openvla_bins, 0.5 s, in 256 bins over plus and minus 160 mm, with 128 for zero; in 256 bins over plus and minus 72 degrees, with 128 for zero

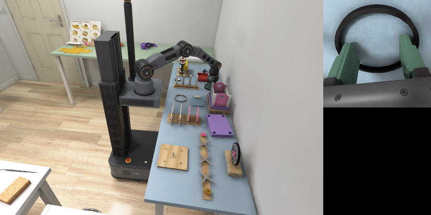R 427 -189 1562, -2 81 59, 68 -42 60, 58. Base. Camera 785, 2 -81 -59

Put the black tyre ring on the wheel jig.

128 133 131 128 128 128 209 128 128 128
